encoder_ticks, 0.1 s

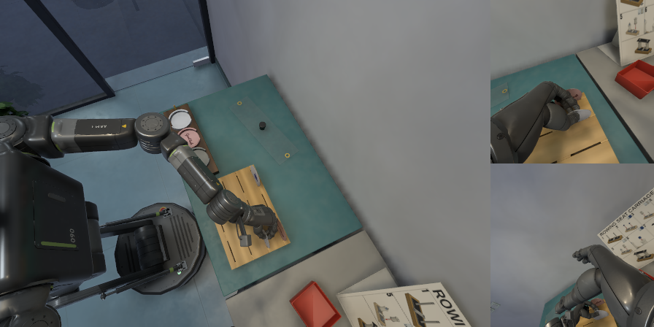R joints 22 60 28 111 -87 61 -109, 462 -370 427, 41 90 -14, 91 -41 0, 96, tips 15 -12 123, 21 106 124, 4 106 125, -13 107 122, -28 104 102. L joints 79 -7 -86 65 46 -59 90, 551 -215 84, -6 -44 -89, -100 -1 8, 0, tips 15 -39 124, 24 -55 125, 7 -53 126, -10 -40 66, -21 -39 60. Torso joints 271. Base. Camera 472 -249 840, 13 36 -92, 93 -37 -1
2299,2726,2364,3309,1057,2744,812,96,15,-12,123,21,106,124,4,106,125,-13,107,122,-28,104,102,2947,1973,1070,2785,2573,1381,3072,0,15,-39,124,24,-55,125,7,-53,126,-10,-40,66,-21,-39,60,271,0,0,2048

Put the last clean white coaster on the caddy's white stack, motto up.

2299,2726,2364,3309,1057,2744,811,96,15,-12,123,21,106,124,4,106,125,-13,107,122,-28,104,102,2949,1973,1072,2784,2574,1380,3071,0,15,-38,124,23,-51,125,6,-53,126,-10,-40,66,-21,-39,60,271,0,0,2048
